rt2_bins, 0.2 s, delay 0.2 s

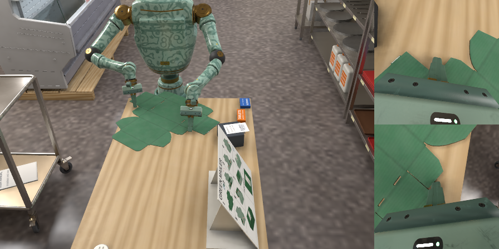R 470 -144 17, 39 13 -91, 32 -95 0, 0. L 702 197 19, 67 -4 -74, -6 -100 0, 0. Base. Camera 2266 359 1176, -81 -9 -58, -8 100 -4

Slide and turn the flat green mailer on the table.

0 128 128 128 128 128 128 255 112 137 128 128 130 130 255 128 128 128
